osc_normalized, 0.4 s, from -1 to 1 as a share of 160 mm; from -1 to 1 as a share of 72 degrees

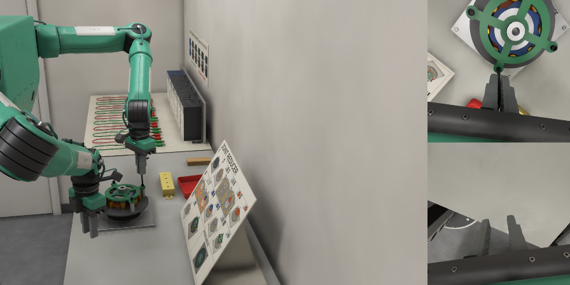R 348 -239 121, -1 0 -100, 70 -72 -1, 26. L 464 90 150, 0 0 -100, -66 75 0, 5. Base. Camera 609 -1414 843, 6 93 -37, 100 -6 1

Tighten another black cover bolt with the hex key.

[0.000, 0.000, 0.000, 0.000, 0.000, 0.000, 0.53, -0.007, 0.016, -0.001, -0.007, -0.001, -0.705, 0.99, 0.000, 0.000, 0.000]
